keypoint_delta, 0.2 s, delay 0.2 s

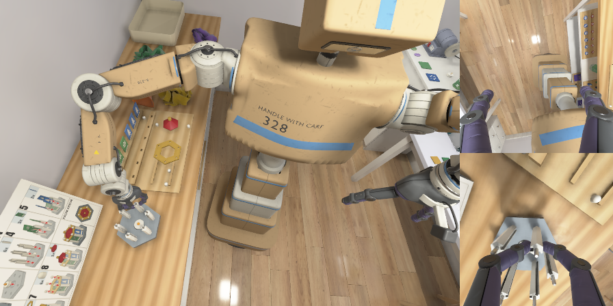R -290 865 250, 0 100 0, 89 0 45, 12, tips 0 -14 145, 0 14 146. L 367 439 131, 0 100 0, -97 0 23, 126, tips 0 75 146, 0 -74 147. Base. Camera 972, 7 86 50, 100 -8 0

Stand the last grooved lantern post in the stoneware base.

R501503500510500504488501494t500513494i500481491 L500500500 B500500500
